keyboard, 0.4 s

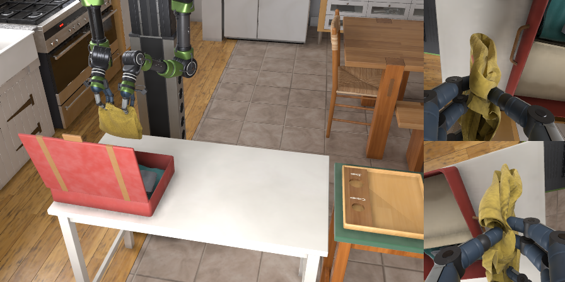R -490 1004 1764, 14 98 -10, 38 4 93, 2, tips 0 2 142, 12 22 144, -12 20 147. L -392 1004 1726, -16 99 -2, -14 -5 -99, 5, tips 0 -2 142, 12 -27 145, -12 -21 146. Base. Camera 1232, -1 56 83, 100 1 0

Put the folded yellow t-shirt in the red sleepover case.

R> a6 r25 s19 x2 L> a6 r25 s19 j1 x5
